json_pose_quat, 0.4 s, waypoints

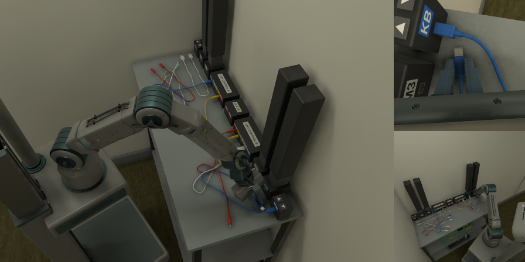R 521 -453 21, 19 -48 -85, -98 -2 -21, 14. Base. Camera -1 -788 1168, 37 50 -78, 81 -59 0
{"arm": {"position": [0.521, -0.453, 0.021], "rotation": [0.103, 0.669, -0.692, 0.251], "gripper": 0.014}, "base": [0.000, 0.000, 0.000]}

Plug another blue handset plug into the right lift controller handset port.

{"arm": {"position": [0.522, -0.440, 0.044], "rotation": [0.097, 0.689, -0.673, 0.251], "gripper": 0.000}, "base": [0.000, 0.000, 0.001]}
